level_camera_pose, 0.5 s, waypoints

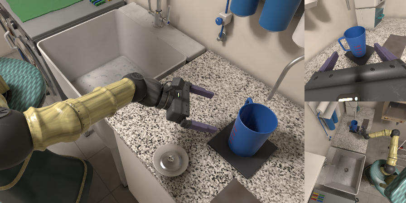R 154 526 393, 94 34 -9, -10 0 -100, 110. Camera 1005, -1 78 63, 100 1 0
R538632348594534491490500400110

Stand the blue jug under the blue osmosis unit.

R538631348594534490490500401110
